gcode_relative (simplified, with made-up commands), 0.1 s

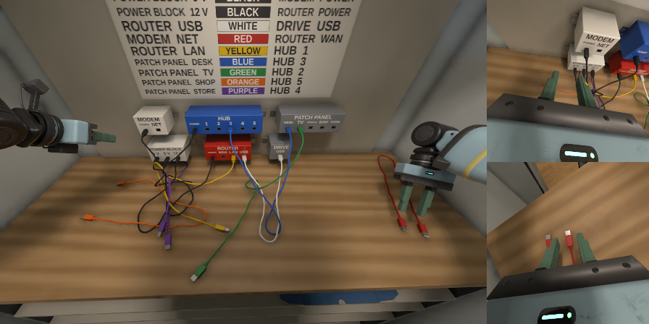R 474 -472 61, -56 22 -80, 35 94 1, 34. L 590 381 223, 77 -8 -64, -9 -100 1, 34. Base. Head 0 40. Camera 187 0 477, 76 0 -64, 0 -100 0

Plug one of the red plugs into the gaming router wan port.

T1 G91 G1 X0.0 Y0.0 Z-8.0
T2 G91 G1 X0.0 Y0.0 Z0.0 A0.0 B0.0 C0.0 S34.4
